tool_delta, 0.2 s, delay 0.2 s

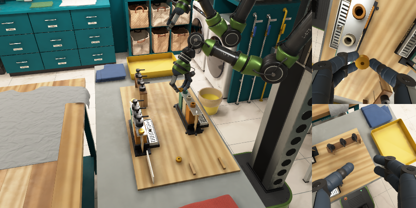R 68 429 1291, -47 87 15, 15 -9 98, 36, tips 0 -27 146, 12 25 146, -12 25 146. L 109 643 1011, 0 100 0, -87 0 -50, 18, tips 0 17 145, 12 -18 146, -12 -18 146. Base. Camera 835, -1 59 81, 100 1 0

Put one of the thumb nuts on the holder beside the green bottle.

R500500500500500500501t500499500i500500500m500500500 L423436502500500495485t500493498i500505498m500505498 B500500500
